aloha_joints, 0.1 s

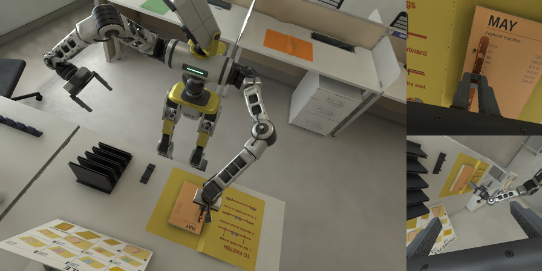R joints 135 10 129 103 64 106 60, 369 -317 334, 17 87 -46, -69 43 58, 110. L joints 90 28 -124 64 -74 61 30, 546 236 62, 0 1 -100, -1 -100 -1, 14. Torso joints 463. Base. Camera 910 161 1064, -59 -3 -80, -29 94 17
[1.578, 0.496, -2.161, 1.117, -1.285, 1.058, 0.530, 0.12, 2.360, 0.174, 2.258, 1.793, 1.112, 1.848, 1.048, 1.00, 0.463, 0.000, 0.000, 0.000]

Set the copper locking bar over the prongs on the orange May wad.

[1.580, 0.503, -2.162, 1.123, -1.288, 1.056, 0.525, 0.00, 2.361, 0.173, 2.257, 1.793, 1.112, 1.848, 1.048, 1.00, 0.463, 0.000, 0.000, 0.000]
